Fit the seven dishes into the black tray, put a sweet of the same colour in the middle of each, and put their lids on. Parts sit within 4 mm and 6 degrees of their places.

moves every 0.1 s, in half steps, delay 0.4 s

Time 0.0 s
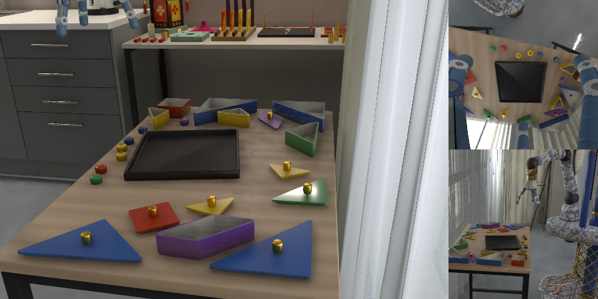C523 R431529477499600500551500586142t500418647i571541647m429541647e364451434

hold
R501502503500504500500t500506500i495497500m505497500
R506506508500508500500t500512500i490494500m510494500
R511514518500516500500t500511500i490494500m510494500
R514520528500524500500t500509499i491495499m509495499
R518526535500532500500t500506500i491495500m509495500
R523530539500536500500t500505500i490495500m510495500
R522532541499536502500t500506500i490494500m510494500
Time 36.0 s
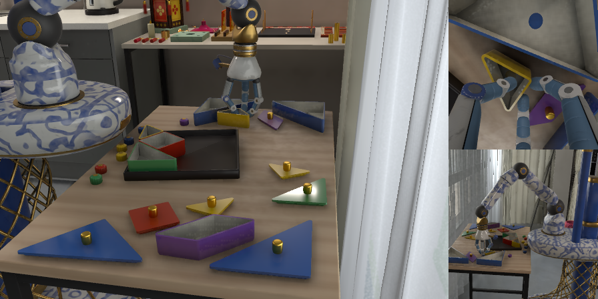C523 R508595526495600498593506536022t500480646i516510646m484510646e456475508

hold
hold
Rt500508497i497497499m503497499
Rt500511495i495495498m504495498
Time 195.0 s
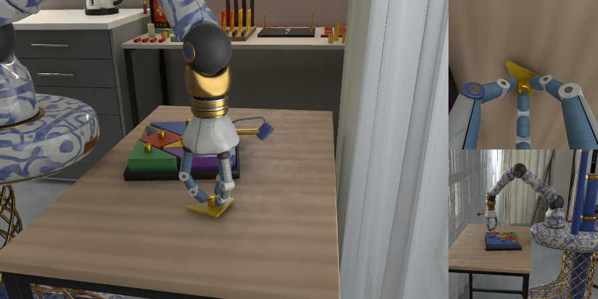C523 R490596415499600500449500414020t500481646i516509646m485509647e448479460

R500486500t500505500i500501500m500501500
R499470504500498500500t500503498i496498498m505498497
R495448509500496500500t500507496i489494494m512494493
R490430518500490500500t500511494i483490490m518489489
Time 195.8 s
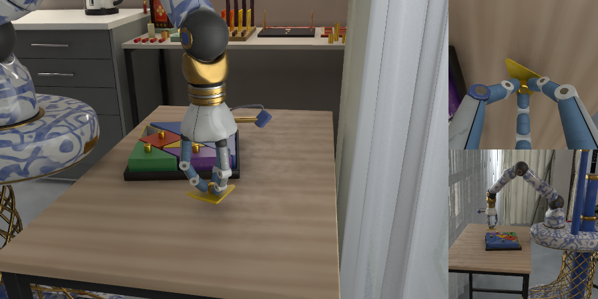C523 R489588416499600500451500413011t500486646i512507647m490506647e446476461

R463492574501464503500
R463498574501464503500
R463500574501464503500
R463500574502464501500
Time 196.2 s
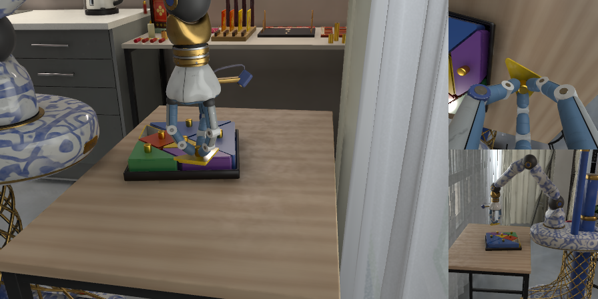C523 R482577428500600500471500404010t500487646i512506646m490505646e434464467

R463500574500464500500
R463498574500464500500
R463498574501464503500
R463500574501464503500
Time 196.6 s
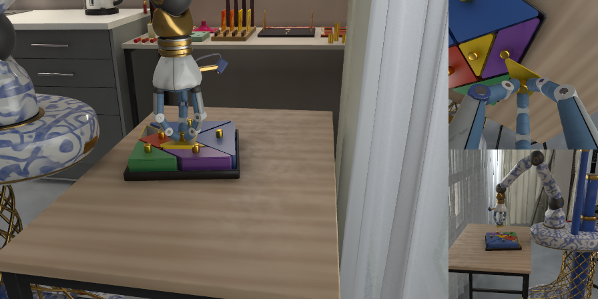C523 R474576444500600500498500400010t500487646i512506646m490505646e424458472

R463500574502464501500
R462500576502462501500
R463500574500464500500
R463502572500466500500
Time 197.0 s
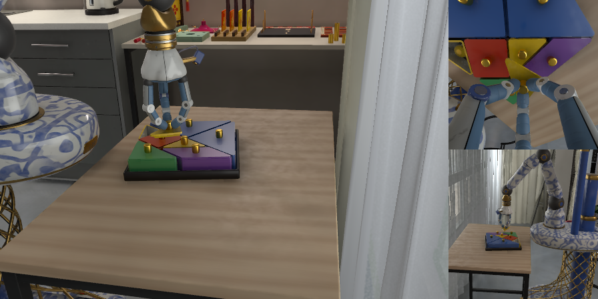C523 R466576460499600500525500403010t500487646i512506646m490505646e414453474

R464502568502466501500
R470504559502470501500i484492490m516492490
R480506542501480503500
R487508527501486503500
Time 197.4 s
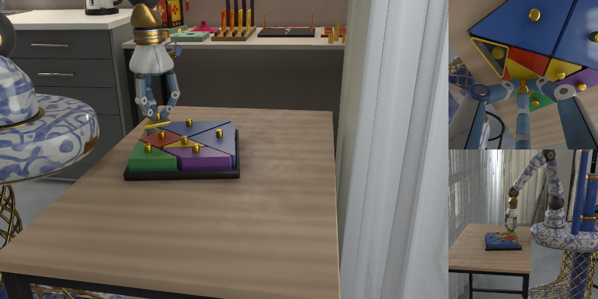C523 R459576474500600500548500412010t500487646i512506646m490505646e407451476

R494506513
hold
hold
hold
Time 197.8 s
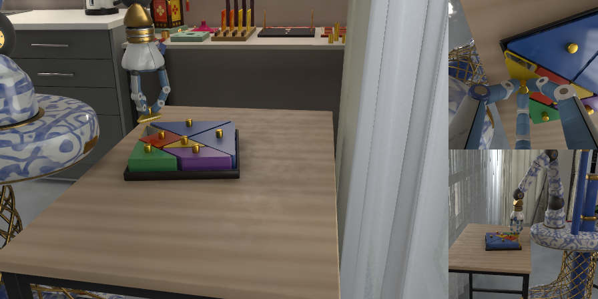C523 R452578487499600500566500425010t500487646i512506646m490505646e403450478

hold
R500512500501496498500
R499526497501492498500
R499532497e525512521
R498532499500496500500
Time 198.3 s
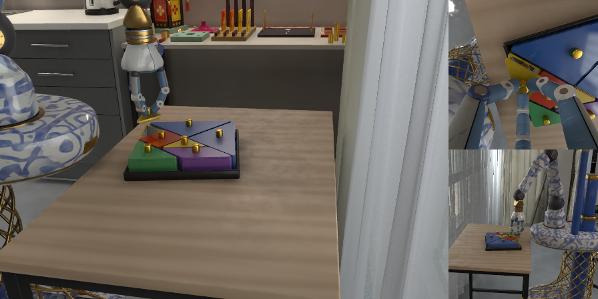C523 R451578488499600500567501426010t500487646i512506646m490505646e404450478

R500528500
R501520498
R500510500
hold
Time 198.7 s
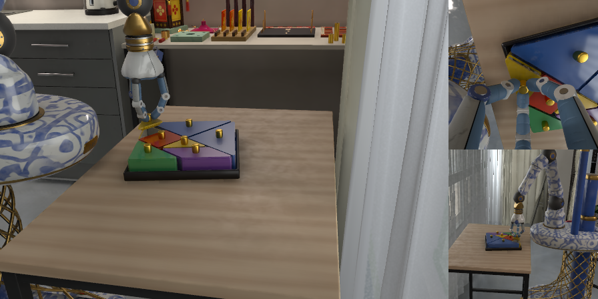C523 R451583488500600501570501429010t500487646i512506646m490505646e407452481

hold
hold
Rt500506497i491496495m509496495
Rt500499500i499500500m501500500
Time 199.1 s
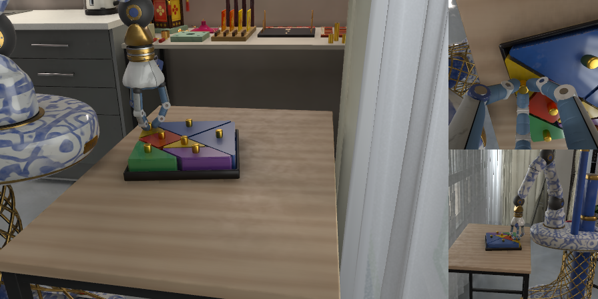C523 R451587488500600500571501429010t500487646i512506646m490505646e411454483

Ri501500500m499500500
Rt500498500i501501500m499501500
Rt500498500i502501500m498501500
Rt500498500
Rt500492500i507504500m491506500
Rt500493500m492505500
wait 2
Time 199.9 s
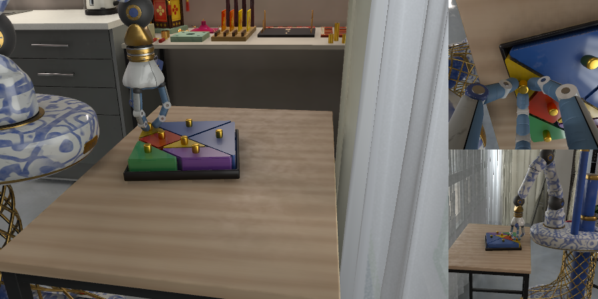C523 R451587488500600500571500429015t500484646i514508646m487507647e411454483

hold
hold
R498494499
R498486499
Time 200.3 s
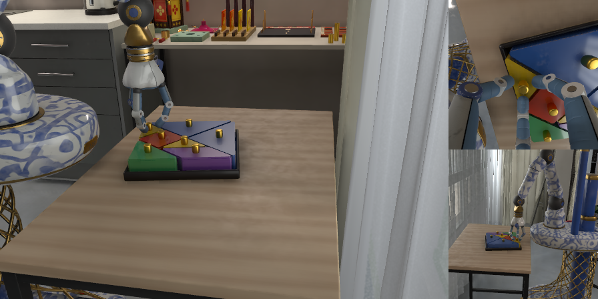C523 R451587488500600500571500429031t500476646i520511646m480511647e411454483

R500476500
R500466500
R501464498
R501470498
R500482500
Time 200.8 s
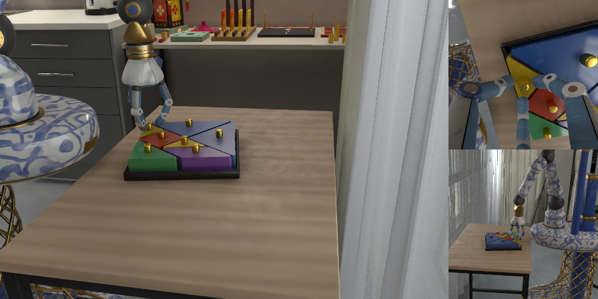C523 R451585488500600500571500429031t500476646i521512647m479512647e410453482

hold
hold
hold
R499486504t500494500i505503500m495503500
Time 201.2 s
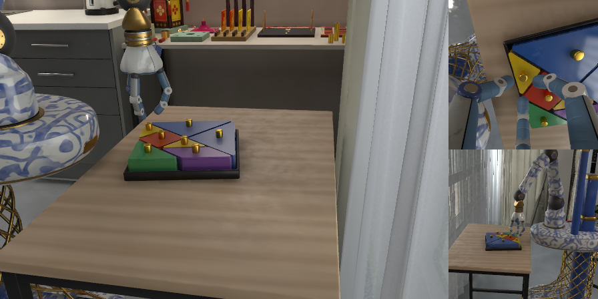C523 R451579487500600501571500429031t500476646i521512647m479512647e404450479

R499470510t500489500i510506500m490506500
R496452524t500484500i514508500m486508500
R492440542t500483500i516509500m485509500
R487440563t500482500i516510500m484510500
R486450580t500487500i512507500m488507500
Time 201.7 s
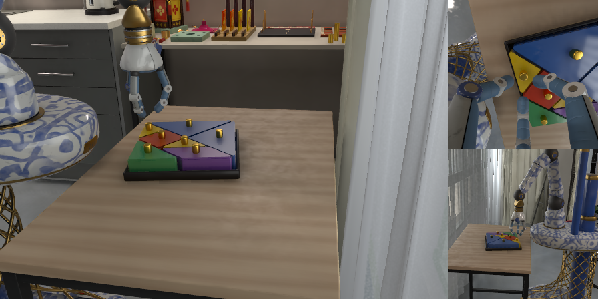C523 R451577488500600501571501429033t500475646i521512647m479512647e402450478

R486466586
R485480582
R488492561
R493498540
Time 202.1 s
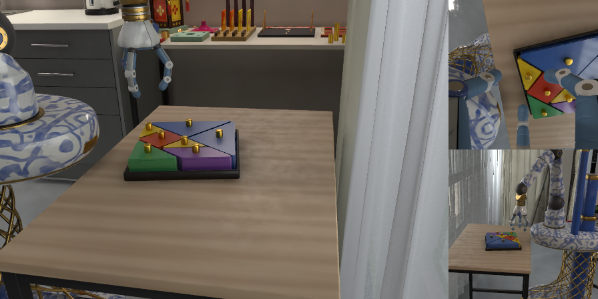C523 R449566497500600500571500429072t500455647i538522647m462522647e394447473

R497498520
hold
hold
hold
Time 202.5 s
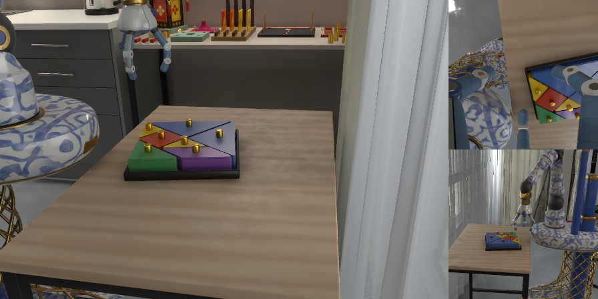C523 R446561513500600500571500429088t500448647i545526647m455526647e393448476

hold
hold
hold
hold
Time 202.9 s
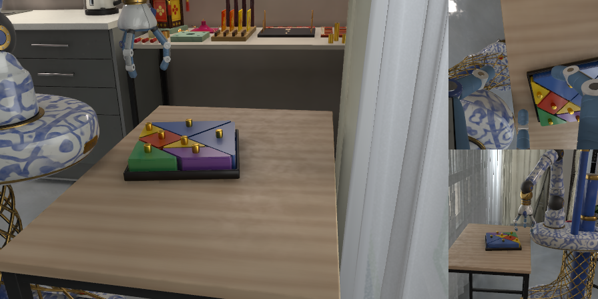C523 R446560516500600500571500429088t500448647i545526647m455526647e394448477

hold
hold
hold
hold
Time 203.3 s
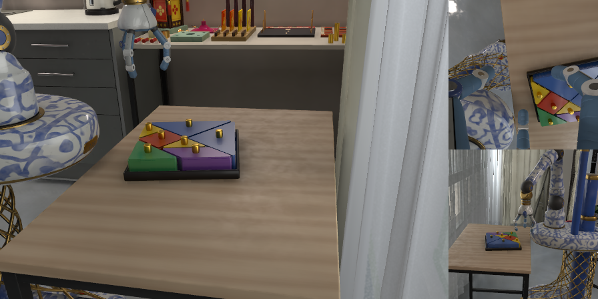C523 R446561516500600500571501429088t500448647i545526647m455526647e394448477

hold
hold
hold
hold
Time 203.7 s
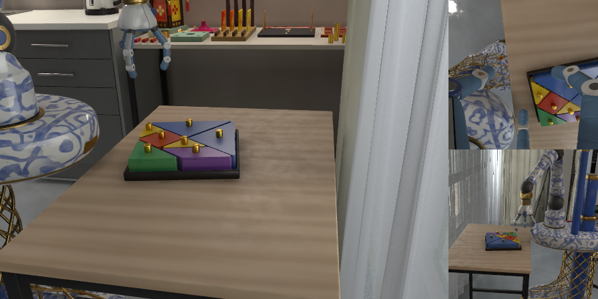C523 R446561516500600501571501429088t500448647i545526647m455526647e394448477

done
